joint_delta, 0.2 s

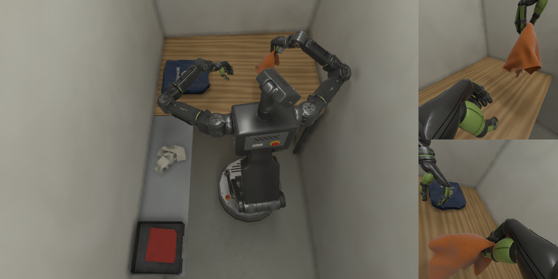R joints 86 50 -53 114 78 -85 29, 478 -162 397, 11 5 -99, 86 50 12, 0, tips 14 40 126, 22 53 127, 5 54 128, -12 47 122, -28 48 109. L joints 77 54 -73 106 103 -51 18, 466 95 276, -25 -46 -85, -80 59 -8, 30, tips 15 -24 124, 21 -69 125, 4 -70 125, -12 -70 122, -28 -72 109. Torso joints 444. Base. Camera -580 245 1489, 46 1 -89, -10 -99 -7

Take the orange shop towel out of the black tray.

R520478489511458477574500t506542479i496476489m500483491 L480502515466556494479500 B500500500
